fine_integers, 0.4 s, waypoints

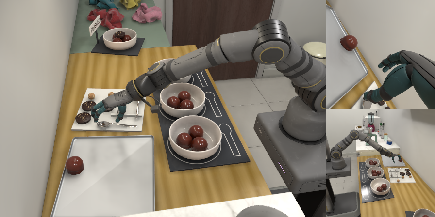R 686 -87 85, 40 -10 -91, 91 19 38, 58, tips 13 4 105, 18 75 105, 3 75 105. Base. Camera 625 615 697, -13 -76 -64, -99 16 0
68564,-8694,8525,17657,21014,2608,5788,1307,430,10466,1790,7461,10525,298,7496,10479,0,0,0

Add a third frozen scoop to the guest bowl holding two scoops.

77452,1716,7148,15225,21981,3340,5794,1310,398,10465,1785,7480,10523,303,7515,10480,-7,1,-1
